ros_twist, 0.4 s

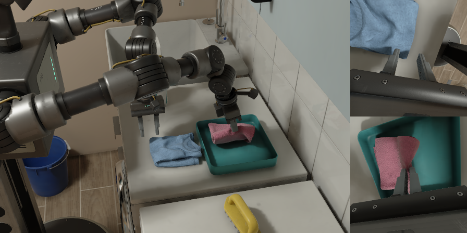R 705 -15 94, 24 10 -97, 12 -99 -7, 6. L 424 18 67, 2 -21 -98, -99 -12 0, 39. Base. Camera 463 -1122 995, 3 79 -61, 100 -6 -3

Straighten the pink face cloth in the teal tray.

right_twist: {linear: {x: 0.003, y: -0.015, z: -0.014}, angular: {x: -0.03, y: -0.01, z: 0.00}}
right_gripper: {position: 0.004}
left_twist: {linear: {x: 0.000, y: 0.000, z: 0.000}, angular: {x: 0.00, y: 0.00, z: 0.00}}
left_gripper: {position: 0.039}
cmd_vel: {linear: {x: 0.000, y: 0.000}, angular: {z: 0.000}}
